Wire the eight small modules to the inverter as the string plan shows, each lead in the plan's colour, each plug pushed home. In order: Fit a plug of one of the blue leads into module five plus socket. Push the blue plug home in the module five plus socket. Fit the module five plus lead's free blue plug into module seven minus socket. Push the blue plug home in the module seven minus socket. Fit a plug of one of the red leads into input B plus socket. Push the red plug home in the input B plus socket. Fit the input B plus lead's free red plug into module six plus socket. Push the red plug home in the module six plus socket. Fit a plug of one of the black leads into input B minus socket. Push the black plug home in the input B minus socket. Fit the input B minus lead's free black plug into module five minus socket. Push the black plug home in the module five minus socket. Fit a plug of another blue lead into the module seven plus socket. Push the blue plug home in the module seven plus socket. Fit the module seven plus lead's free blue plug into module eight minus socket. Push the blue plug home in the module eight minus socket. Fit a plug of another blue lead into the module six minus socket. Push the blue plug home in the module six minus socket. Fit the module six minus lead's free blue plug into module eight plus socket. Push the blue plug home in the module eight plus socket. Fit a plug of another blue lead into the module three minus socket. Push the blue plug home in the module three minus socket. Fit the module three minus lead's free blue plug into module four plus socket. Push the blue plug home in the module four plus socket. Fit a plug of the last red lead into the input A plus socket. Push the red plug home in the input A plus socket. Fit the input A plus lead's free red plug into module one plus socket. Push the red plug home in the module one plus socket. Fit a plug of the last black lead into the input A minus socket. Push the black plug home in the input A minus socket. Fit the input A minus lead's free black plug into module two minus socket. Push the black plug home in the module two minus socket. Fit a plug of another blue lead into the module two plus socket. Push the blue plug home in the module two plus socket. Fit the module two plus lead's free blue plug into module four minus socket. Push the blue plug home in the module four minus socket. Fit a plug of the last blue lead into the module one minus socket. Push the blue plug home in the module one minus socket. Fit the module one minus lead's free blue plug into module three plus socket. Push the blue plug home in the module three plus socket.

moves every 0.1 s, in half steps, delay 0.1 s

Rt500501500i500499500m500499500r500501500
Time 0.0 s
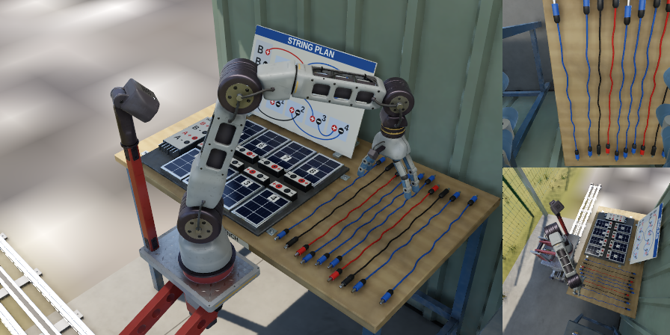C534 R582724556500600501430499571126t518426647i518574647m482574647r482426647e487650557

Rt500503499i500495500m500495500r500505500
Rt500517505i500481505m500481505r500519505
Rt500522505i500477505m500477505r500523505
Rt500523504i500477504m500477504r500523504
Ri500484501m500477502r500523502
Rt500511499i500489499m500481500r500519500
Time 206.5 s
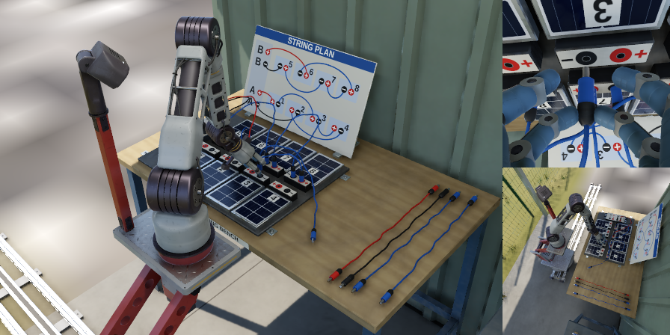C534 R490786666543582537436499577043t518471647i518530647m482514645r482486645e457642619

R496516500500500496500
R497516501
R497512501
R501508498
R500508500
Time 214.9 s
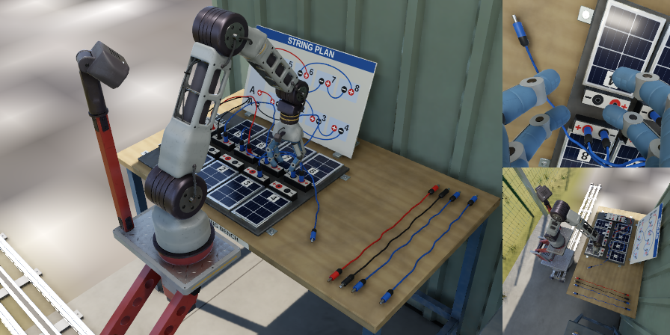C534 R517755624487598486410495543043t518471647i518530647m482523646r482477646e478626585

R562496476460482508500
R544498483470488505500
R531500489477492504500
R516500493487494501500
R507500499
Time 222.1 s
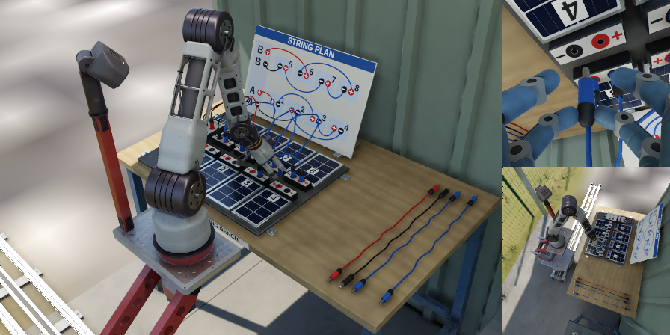C534 R507777646546586522462496592043t518471647i518530647m482514644r482486644e466633605

R496544520500504489500
R503532510
R504516502
hold
hold
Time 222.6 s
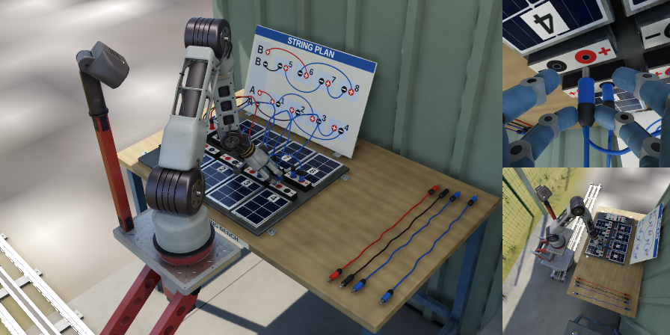C534 R506786651555581520465500594043t518471647i518530647m482514644r482486644e464643618

hold
hold
hold
hold
R498508499
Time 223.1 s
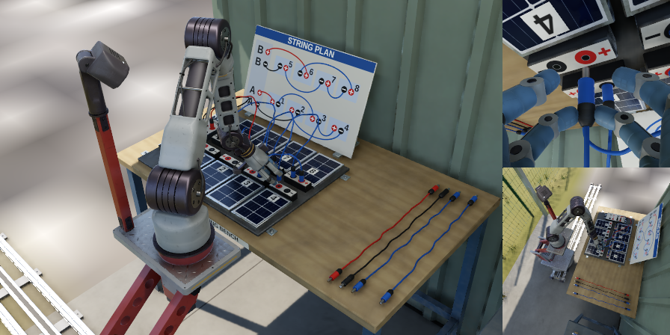C534 R506786651555581520465500594043t518471647i518530647m482514644r482486644e465643617

R498518499501500498500
R498518499
R499512497
R498506499
R500508500
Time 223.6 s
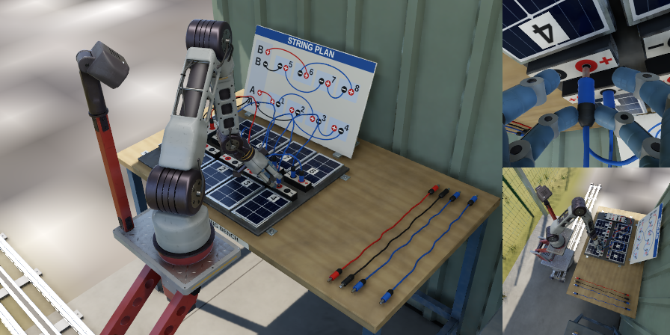C534 R505789651555581521465500594043t518471647i518530647m482514644r482486644e465645620

R500508500
R500508500
R500504500
hold
hold
R502506501
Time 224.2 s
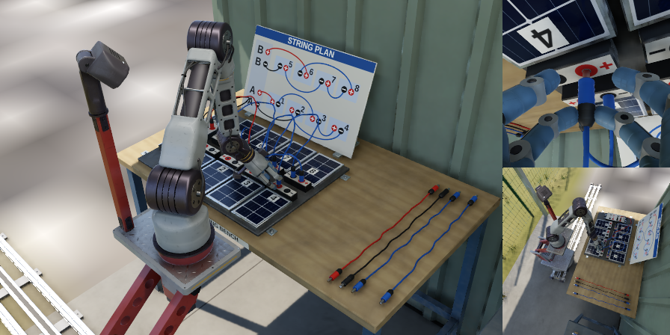C534 R505790651556580521465500594043t518471647i518530647m482514644r482486644e465646621

R502512501
R500516500
R500516500
R502512501
hold
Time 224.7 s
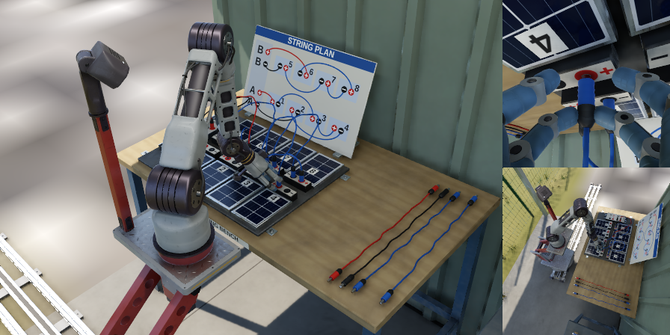C534 R506792651556580521465500594043t518471647i518530647m482513644r482486644e466648623

hold
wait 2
Rm500498499r500502498
Rm500510499r500490499
Rm500509498r500491498
Rm500509498r500491498
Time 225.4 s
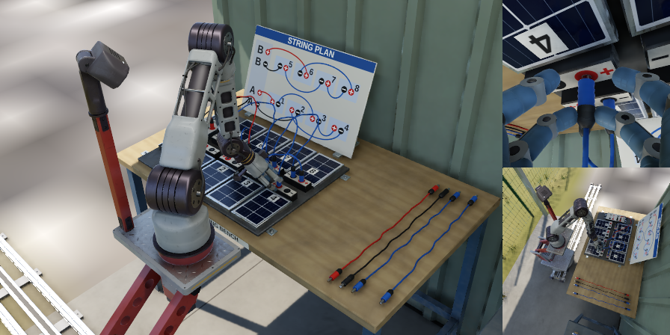C534 R506793651556580521465500594043t518471647i518530647m482515644r482484643e466649623

Rm500507501r500493501
Rm500503503r500498503
Rm500500504r500502504
Rr500503503
hold
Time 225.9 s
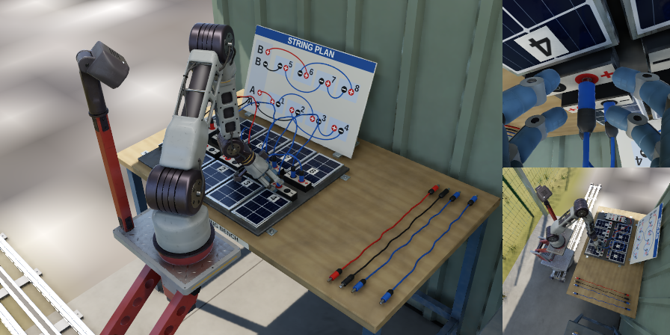C534 R506793651556581521465500594043t518471647i518530647m482525645r482475645e466649623

hold
hold
R500478500499500502500
R502458501498500504500
R502464501498500504500
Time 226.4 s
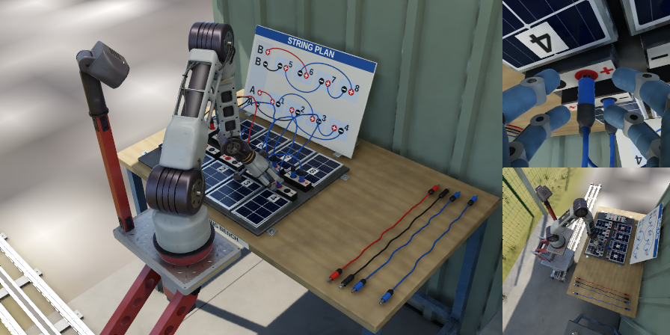C534 R506790651555581520465500594043t518471647i518530647m482523646r482477646e466648622

R502488501
hold
hold
Rm500488500r500513500
Rm500480493r500520493
Rm500480493r500520493
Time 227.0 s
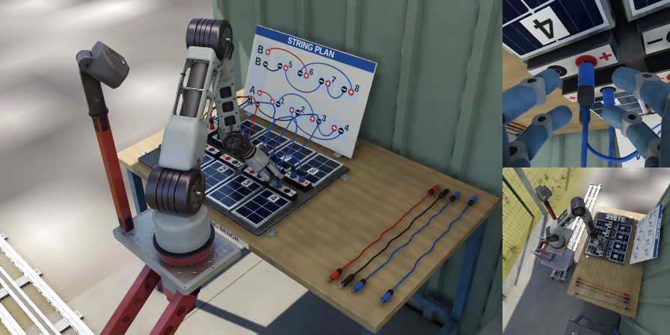C534 R506787651554582520465500594043t518471647i518530647m482519646r482482647e465643618

Rm500481491r500519491
Rm500482490r500518490
R500498500r500518490
Rm500482490
Rr500518490
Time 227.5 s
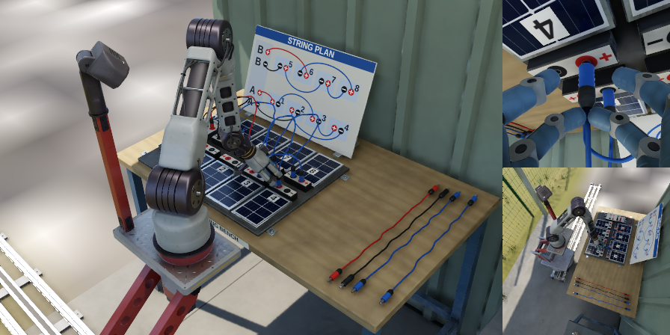C534 R506788651554582520465500594043t518471647i518530647m482509642r482492643e465644618

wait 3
R498508499
R497516501
R496524500
R498530499m500482490r500518490
R499534497
R499532497
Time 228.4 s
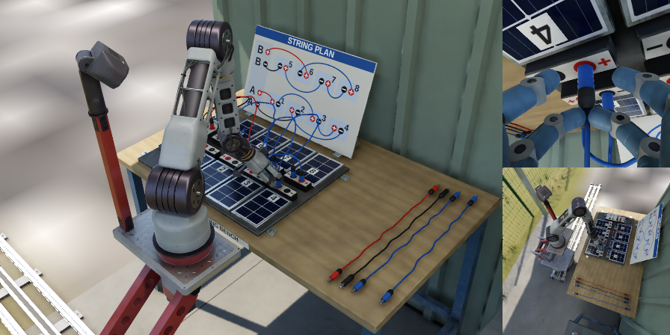C534 R506790651555581521465500594043t518471647i518530647m482509642r482491642e465646620

hold
R499528497
R497512497
R495498496
R497496497
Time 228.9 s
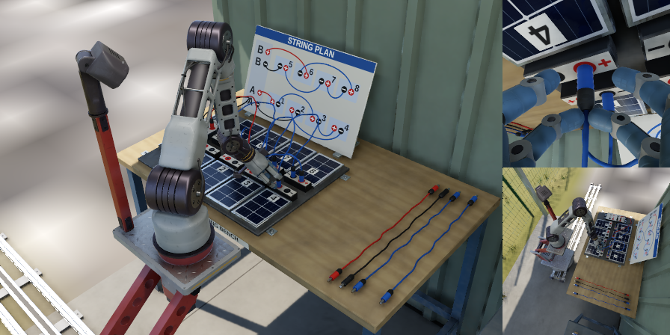C534 R506790651556581521465500594043t518471647i518530647m482509641r482490641e465646621

hold
R498500499m500482490
hold
hold
hold
